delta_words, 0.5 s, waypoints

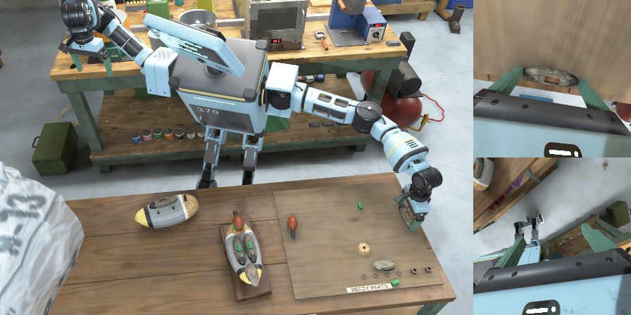R -518 777 1139, 0 100 0, -96 0 27, 110. L 620 1196 792, 0 100 0, -7 0 100, 110. Base. Camera 1221, -1 74 67, 100 1 0

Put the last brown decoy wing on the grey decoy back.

R right 0 L right 0 tipaway 0 close 7
